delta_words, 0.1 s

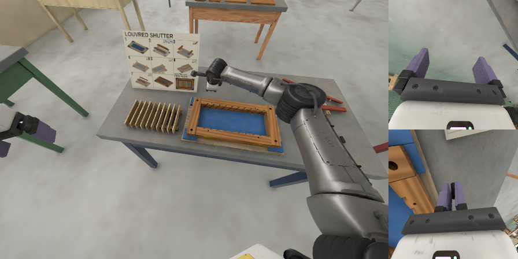R 89 514 575, -5 90 43, 8 -42 90, 11. L -423 297 136, 0 100 0, 93 0 36, 94. Base. Head -21 60. Camera 587, 0 87 50, 100 0 0

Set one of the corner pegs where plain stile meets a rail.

R left 29 up 7 near 23 tipnear 6 ccw 6 tipright 16 close 4 L right 0 B500500500 E500500
